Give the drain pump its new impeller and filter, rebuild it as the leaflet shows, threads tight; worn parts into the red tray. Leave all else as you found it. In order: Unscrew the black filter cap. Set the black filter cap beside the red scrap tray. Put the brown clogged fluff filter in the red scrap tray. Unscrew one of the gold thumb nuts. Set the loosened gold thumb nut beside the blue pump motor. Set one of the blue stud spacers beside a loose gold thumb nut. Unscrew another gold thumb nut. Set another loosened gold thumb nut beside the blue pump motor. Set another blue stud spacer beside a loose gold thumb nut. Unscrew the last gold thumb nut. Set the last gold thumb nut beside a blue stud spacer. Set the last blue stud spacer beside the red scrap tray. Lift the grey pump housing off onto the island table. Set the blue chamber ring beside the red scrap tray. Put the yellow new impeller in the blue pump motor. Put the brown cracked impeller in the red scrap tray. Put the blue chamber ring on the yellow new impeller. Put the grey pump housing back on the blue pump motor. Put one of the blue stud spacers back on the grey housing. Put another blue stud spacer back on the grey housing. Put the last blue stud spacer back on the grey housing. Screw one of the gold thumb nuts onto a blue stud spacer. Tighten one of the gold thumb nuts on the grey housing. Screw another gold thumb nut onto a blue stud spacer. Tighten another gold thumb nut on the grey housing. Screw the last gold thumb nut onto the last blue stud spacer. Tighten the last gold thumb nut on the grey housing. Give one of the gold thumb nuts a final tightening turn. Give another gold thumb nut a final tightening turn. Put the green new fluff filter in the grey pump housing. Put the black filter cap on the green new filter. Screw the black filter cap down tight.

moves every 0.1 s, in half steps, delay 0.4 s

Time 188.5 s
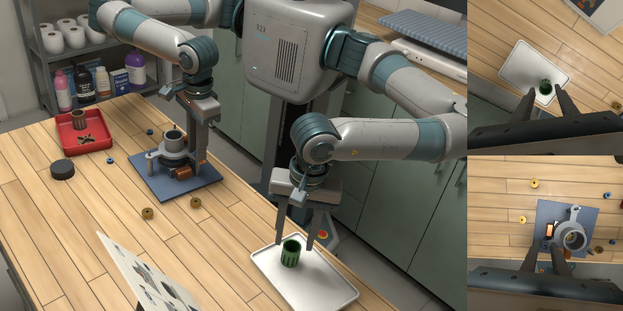C538 R489678469500600500445500583030e430613531 L544682403500600500402500520052e624623428

R404486624e413502615
R400518629e407524627
R403548628
R406566625
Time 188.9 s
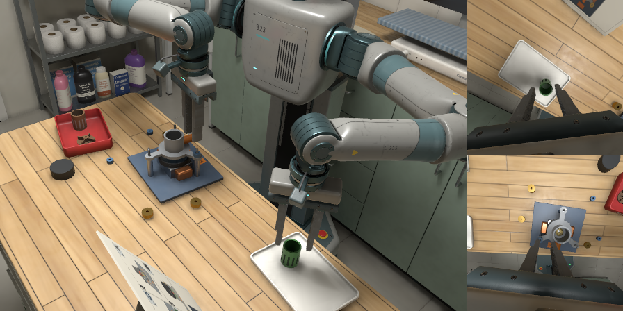C538 R485665474500600499445500583030e427605537 L544682403500600501402500520052e624623428

R413586616
R420596608
R435600588e457568597
R450594568e471558575
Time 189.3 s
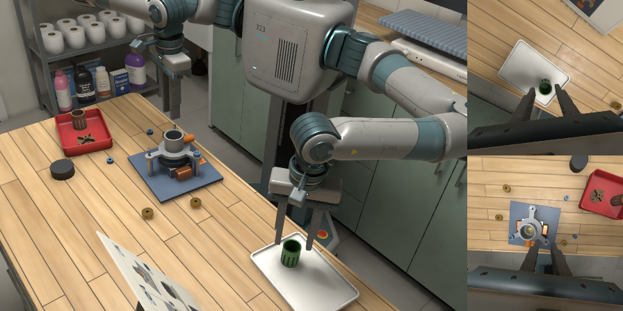C538 R469665494500600499445501583030e412606557 L544682403500600500402500520052e624623428

R471574543
R484552524
R494532513
R498520506
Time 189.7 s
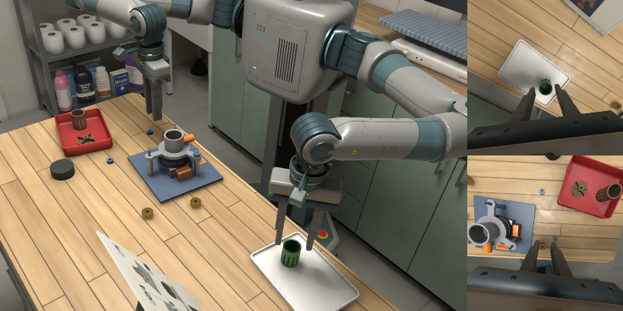C538 R456680511500600499445501583030e402618577 L544682403500600500402500520052e625623428

R499516504
R499512504
R499508502
hold
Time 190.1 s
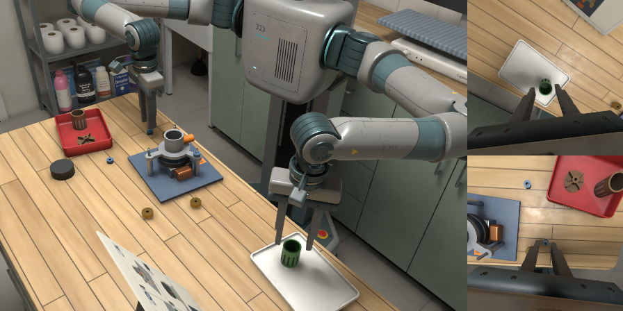C538 R452690517500600500445500583030e399624583 L544682403500600500402500520052e625623428

R501500503
hold
hold
hold
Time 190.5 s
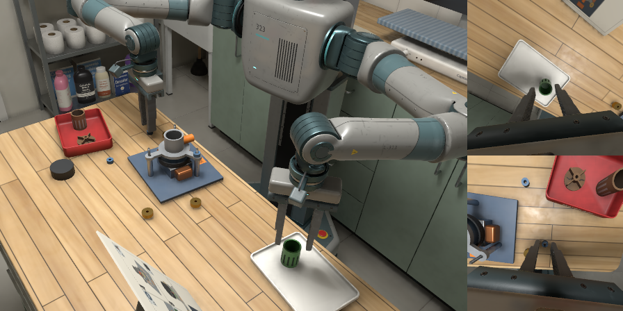C538 R451693517500600500445500583030e399626584 L544682403500600500402500520052e624623428

hold
R501512503
R503524505
R503528505
R503522505
hold
R501504503
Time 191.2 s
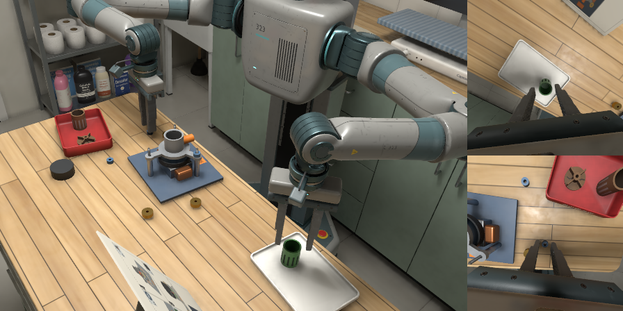C538 R452693517500600500445500583030e399626584 L544682403500600500402500520052e624623428

hold
R499498502500500500470
hold
hold
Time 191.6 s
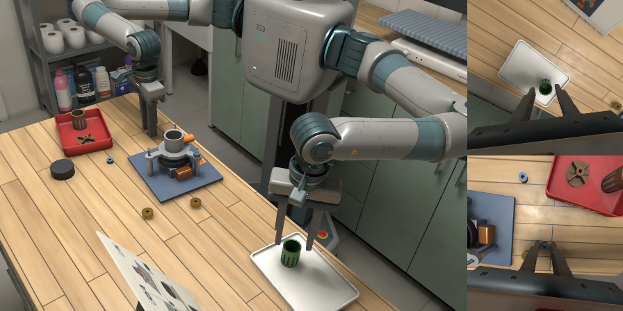C538 R452698517500600500445500583030e399628584 L544682403500600500402500520052e624623428

hold
R502496501
R503478499
R506454496
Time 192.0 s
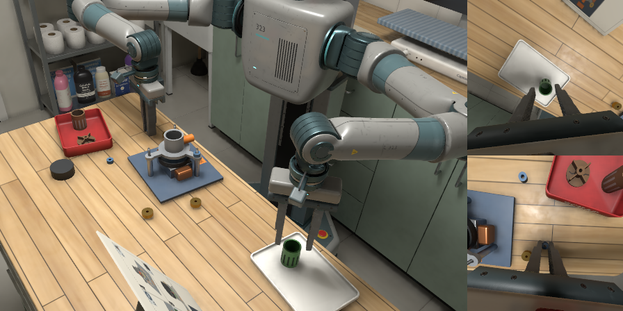C538 R452698517500600500445500583017e399628584 L544682403500600500402500520052e624623428

R518422483
R532398468e520434452
R549390449
R559394435
R569406426
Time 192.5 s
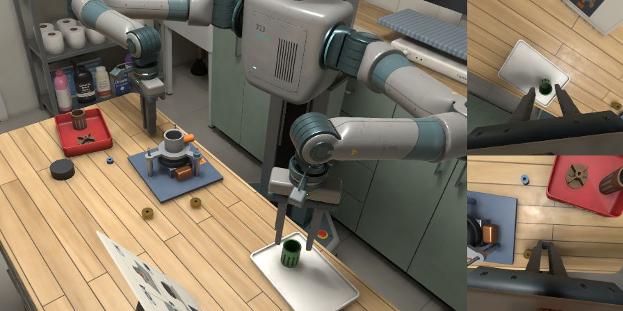C538 R452694517500600500445500583017e399627583 L544682403500600500402500520052e624623428

R575420421
R568440428
R558460439
R541480459e529484451
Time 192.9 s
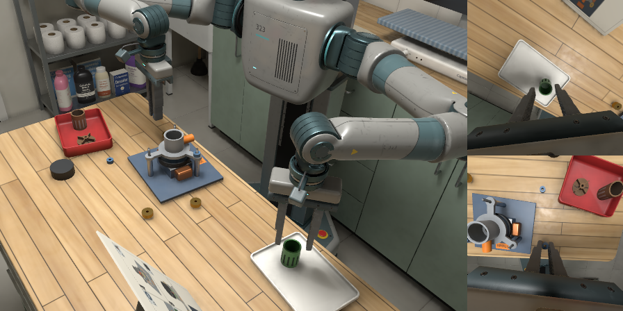C538 R460677508500600500445500583017e403616574 L544682403500600500402500520052e624623428

R525494475e519492468
R513502487
R506502496
hold
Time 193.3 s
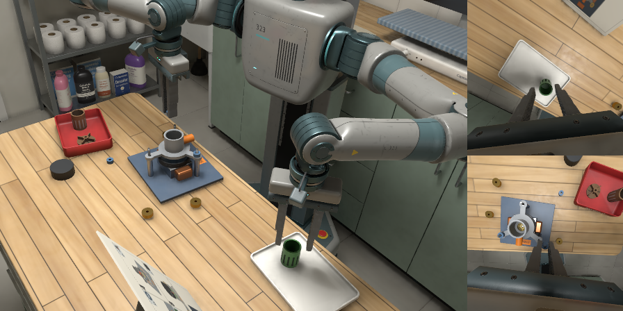C538 R471667496500600501445499583017e411609558 L544682403500600500402500520052e624623428

hold
hold
hold
hold
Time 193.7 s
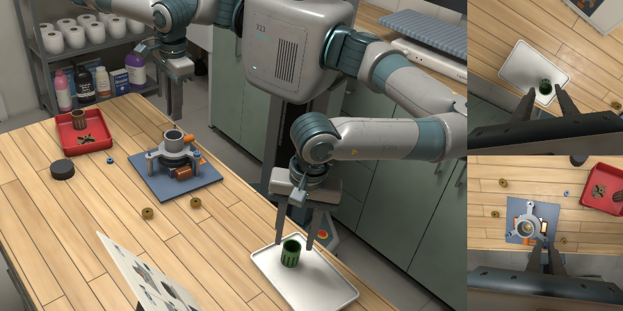C538 R473667494500600500445500583017e414607554 L544682403500600500402500520052e624623428

R499512504
R498526506
R498538506
R501542504
R501542504
R501540503
R501532503
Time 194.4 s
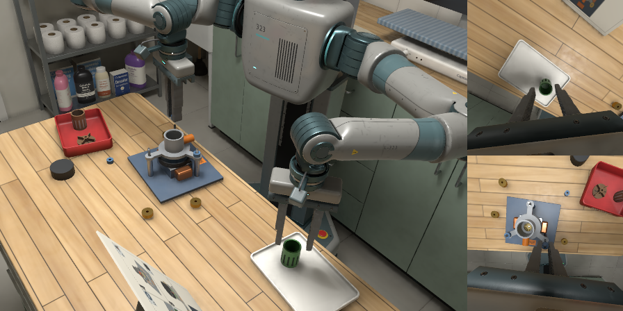C538 R473669494500600500445500583017e414608554 L544682403500600500402500520052e625623428

R499524502
hold
hold
hold
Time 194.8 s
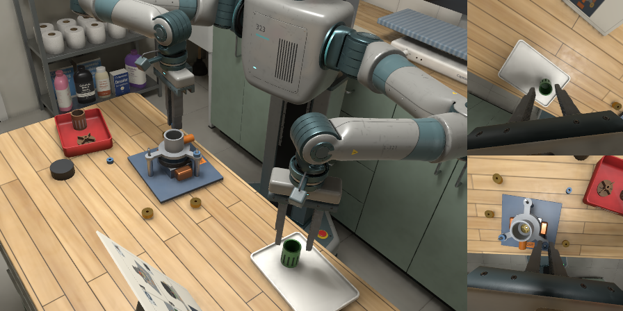C538 R473676494500600500445500583017e413613553 L544682403500600500402500520052e625623428

R499500504500500500513
hold
hold
R501498503
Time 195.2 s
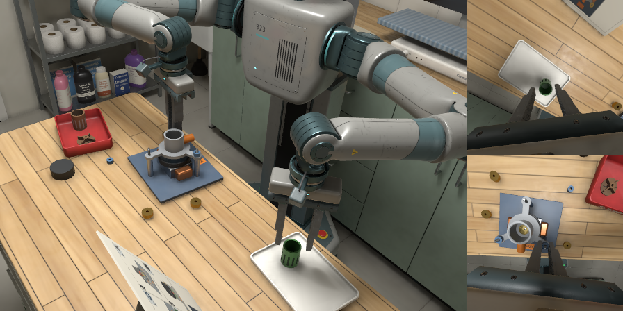C538 R473679494500600500445500583017e412615553 L544682403500600500402500520052e625623428

R501496503
R497480501500498500500
R487466500500496500500
R453462491500488500500
R414470480500482500500e482496534
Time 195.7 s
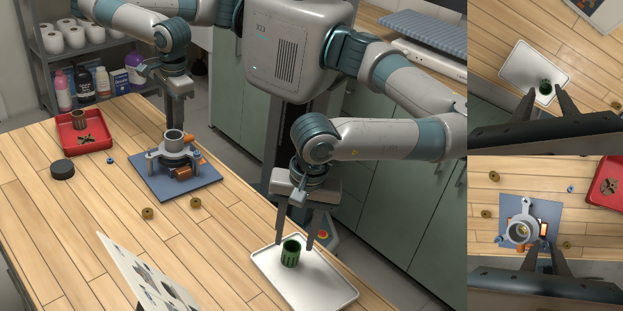C538 R473679494500600500445500583030e412615553 L544682403500600500402500520052e625623428

R379492470498476499500
R361512467500472500500
R360536466500470500500
R365550468499470502500
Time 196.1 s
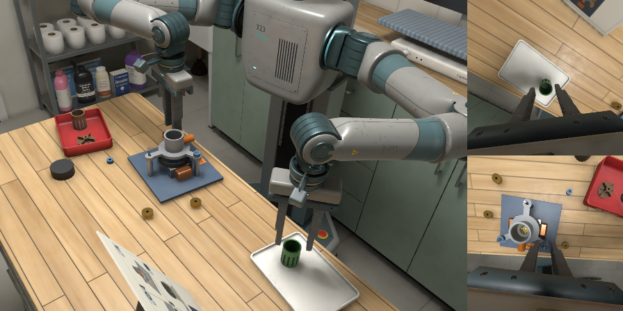C538 R471675493500600500443500582030e412613554 L544682403500600500402500520052e625623428

R383566472499472502500
R402572478497474501500
R431568486497480501500
R456556492497486501500
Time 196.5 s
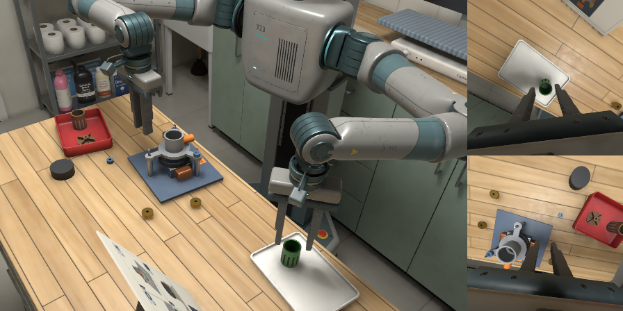C538 R451676488501600501431500573030e408616561 L544682403500600500402500520052e624623428

R480536496
R494524500499496502500
R498514499
R499512502
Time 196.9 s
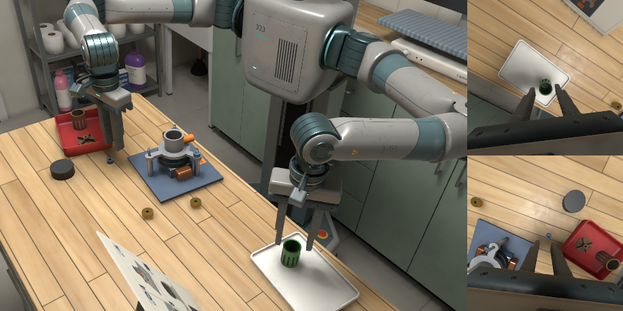C538 R433687483501600501421501562030e405625564 L544682403500600500402500520052e625623428

hold
hold
hold
hold
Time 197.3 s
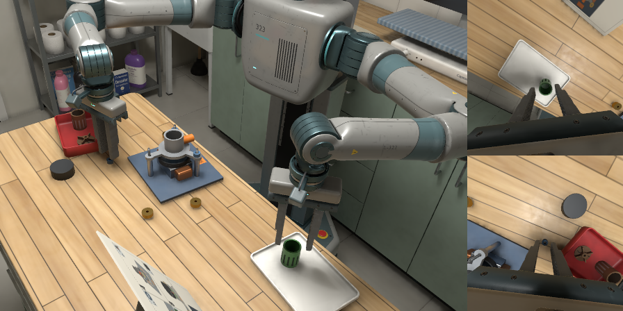C538 R431692483500600500419500559030e405628564 L544682403500600500402500520052e625623428

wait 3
R500512500
R500524500
R500528500
R499520502
